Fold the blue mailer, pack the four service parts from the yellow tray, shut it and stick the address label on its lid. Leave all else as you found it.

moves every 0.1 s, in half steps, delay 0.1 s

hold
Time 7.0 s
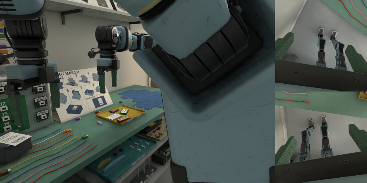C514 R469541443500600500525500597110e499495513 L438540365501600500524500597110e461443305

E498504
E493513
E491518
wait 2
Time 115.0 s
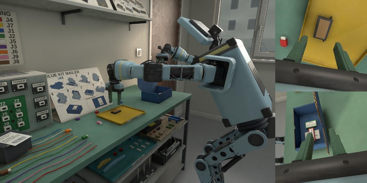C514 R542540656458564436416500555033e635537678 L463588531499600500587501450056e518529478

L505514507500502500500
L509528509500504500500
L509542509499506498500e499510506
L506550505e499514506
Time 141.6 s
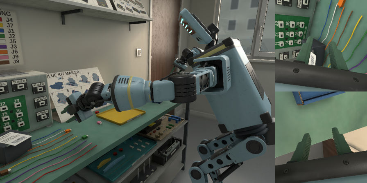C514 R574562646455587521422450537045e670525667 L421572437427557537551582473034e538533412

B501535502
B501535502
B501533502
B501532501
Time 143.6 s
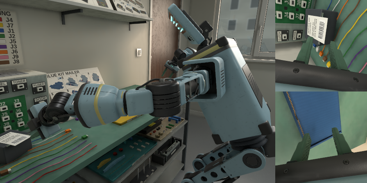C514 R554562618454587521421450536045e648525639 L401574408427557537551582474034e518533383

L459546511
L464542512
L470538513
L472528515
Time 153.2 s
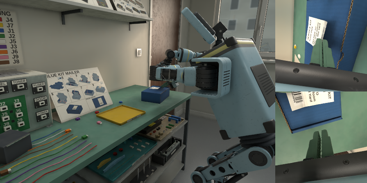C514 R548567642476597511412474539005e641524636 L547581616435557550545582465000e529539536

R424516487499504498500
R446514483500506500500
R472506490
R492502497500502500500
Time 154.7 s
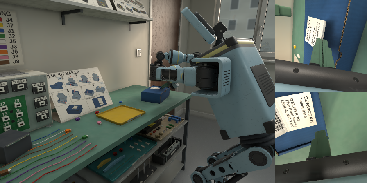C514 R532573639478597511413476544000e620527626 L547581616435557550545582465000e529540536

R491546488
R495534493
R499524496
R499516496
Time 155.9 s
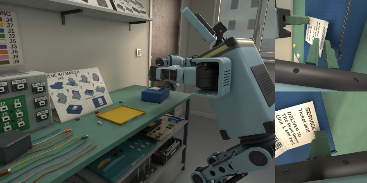C514 R530583635479597512415475547000e619531625 L548580615435557550546582465010e529540536

R507488495497500497500 L495460418500500500505e454474465
R530486484494500490500 L458466411e437472445
R553490472491500482500 L428476412498500501504
R558500472487500477500 L410484415
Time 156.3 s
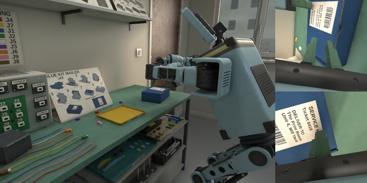C514 R533582634482598510414479547000e620530625 L548573599435557550545582465019e520536529

R546510475486500475500 L405488419500498500504
R526520485491500484500 L403488420e434484389
R509522496 L409488422500500500503e445482384
R503504501 L427490437e459488398
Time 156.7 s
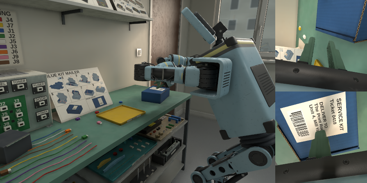C514 R542584629497600502412496548000e621531627 L528570581435557550545582465027e504533506

R499492496 L450496455
R487488479 L472498479
R478494461e476492484
R484508470e480496487
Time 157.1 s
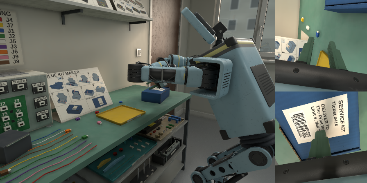C514 R542583627497600502413496548000e620531626 L517569570435557551546582465030e498532489

R494518490
R500506500
R499492496
R485488478
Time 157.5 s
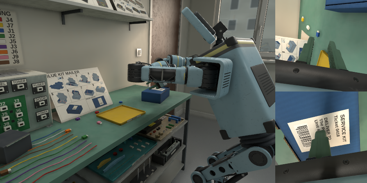C514 R540584623497600502413497548000e618530624 L517568570435557550545582465030e498531490

R475494460
R484508470
R496518491
R500506500
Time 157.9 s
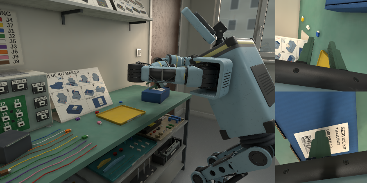C514 R536584617497600502412497548000e615530621 L517569570435557550546582465030e498531490

R500492500499500498540
R500488500499500498540
R500492500500500500540
R501508502500500500528
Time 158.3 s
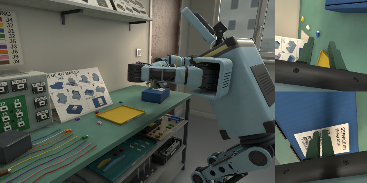C514 R536583617498600501413497548013e614530621 L517569570435557550546582465030e498531490

R501518502
R500506500
R501492504
R511490522
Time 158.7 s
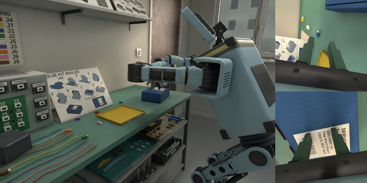C514 R536584617498600502413497548042e614531621 L517568570435557550545582465030e498531490

R522494539
R519508531e521498515
R507518512
R500504500
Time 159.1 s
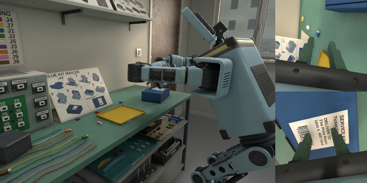C514 R540584623498600501413497548041e618531624 L517569570435557550545582465030e498532490

R501492502
R512490523
R523494540
R518508529
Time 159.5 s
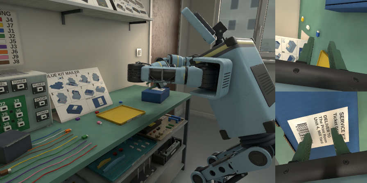C514 R541583625498600502413497548041e619530625 L517569570435557550546582465030e498532490

R506518510
R498506501
R497492499500500500540
R497490499500500500540
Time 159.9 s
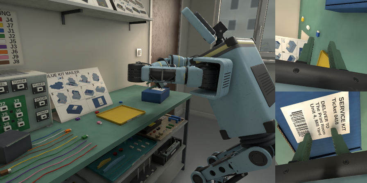C514 R543584629498600502413497548041e621531626 L517568570435557550545582465030e498532490

R500494500500500500540
R502508499500500500530
R500516500
R500506500
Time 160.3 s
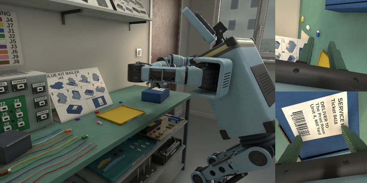C514 R543583629497600501413497548090e621531626 L517568570435557550546582465030e498532490

R499492496
R487490479
R478494461e481490484
R483508468
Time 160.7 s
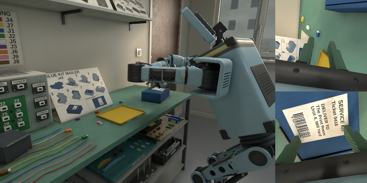C514 R542583627497600501413497548091e620531626 L517569570435557550546582465030e498532490

R493516488
R500506500
R499492498
R487490479
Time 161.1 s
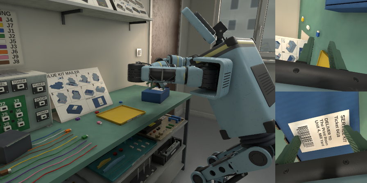C514 R540584623497600502413497548091e618531624 L517568570435557550545582465030e498531490

R475494460
R484508470
R496518489
R500506500
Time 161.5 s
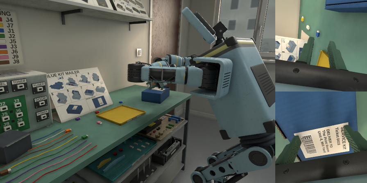C514 R536584617498600502413497548091e614531621 L517569570435557550546582465030e498531490

R500492500
hold
R500494500
hold
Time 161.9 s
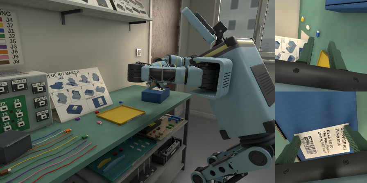C514 R536583617497600502413497548091e614530621 L517569570435557550546582465030e498531490

hold
R500484500
R503466507500500500489
R524462538498502501500e527476519
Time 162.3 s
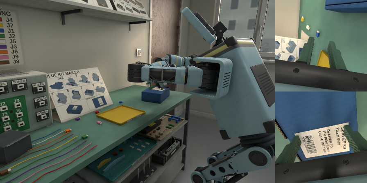C514 R536582617498600501413497548091e614530621 L517569570435557550546582465030e498531490

R550468571498504501486
R563476587
R564486589502502499490
R564492589503500497500
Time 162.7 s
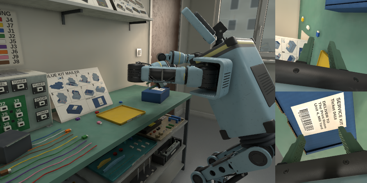C514 R545574630497600501413497550070e624526628 L517569570435557550545582465030e498532490

R565496586503500497490e552492527
R567498585501500497500e553492524
R566494584500498500495e554494522
R553492567e543500515
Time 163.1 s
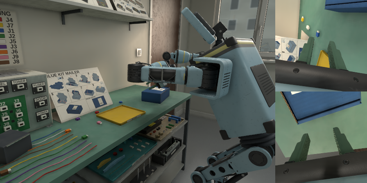C514 R559573650498600502413497550050e636525634 L517569570435557550546582465030e498532490

R536492548498498501500e525500509
R518496523498498501500
R505498507
hold
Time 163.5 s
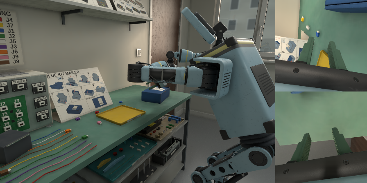C514 R568572661497600501413497549045e642525637 L517569570435557550546582465030e498532490

hold
hold
hold
hold
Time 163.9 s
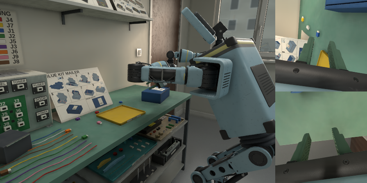C514 R568572661497600501413497549045e642525637 L517569570435557550546582465030e498532490

hold
hold
hold
hold
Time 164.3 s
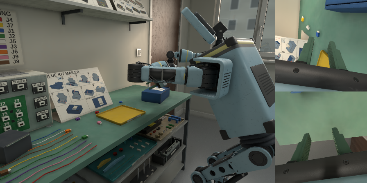C514 R568572660497600501413497549045e642525637 L517569570435557550546582465030e498532490

done
